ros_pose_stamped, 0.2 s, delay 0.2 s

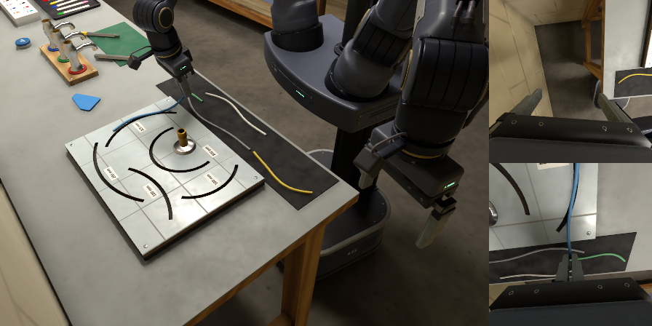R 470 -46 58, -20 -3 -98, 16 -99 0, 4. L 372 581 204, 0 0 -100, 0 -100 0, 110. Camera 712 802 666, -30 -63 -72, -89 46 -4
right_pose: {position: {x: 0.4700, y: -0.0464, z: 0.0579}, orientation: {x: 0.992, y: 0.078, z: -0.101, w: 0.007}}
right_gripper: {position: 0.0045}
left_pose: {position: {x: 0.3725, y: 0.5807, z: 0.2039}, orientation: {x: 1.000, y: 0.000, z: -0.001, w: 0.001}}
left_gripper: {position: 0.1100}

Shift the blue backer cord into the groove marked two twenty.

right_pose: {position: {x: 0.4730, y: -0.0420, z: 0.0543}, orientation: {x: 0.990, y: 0.130, z: -0.062, w: 0.009}}
right_gripper: {position: 0.0044}
left_pose: {position: {x: 0.3726, y: 0.5807, z: 0.2038}, orientation: {x: 1.000, y: 0.000, z: -0.001, w: 0.000}}
